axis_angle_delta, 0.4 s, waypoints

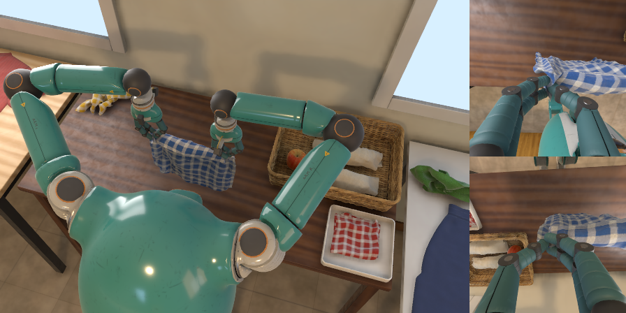R 359 -65 1064, 9 -1 -100, -1 100 -1, 0, tips 0 -7 145, 12 3 145, -12 5 147. L 355 170 1078, 8 0 -100, -1 -100 0, 0, tips 0 9 146, 12 -4 147, -12 -5 147. Base. Camera -331 -268 2050, 56 15 -81, 27 -96 2

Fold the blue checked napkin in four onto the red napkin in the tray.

right position: 0.0 0.0 0.0; thumb: 0.0 0.4 -0.2; index: 0.0 -0.2 -0.1; middle: 0.0 -0.5 -0.2
left position: 0.0 0.0 0.0; thumb: 0.0 -0.8 -0.3; index: 0.0 0.5 -0.2; middle: 0.0 0.5 -0.2
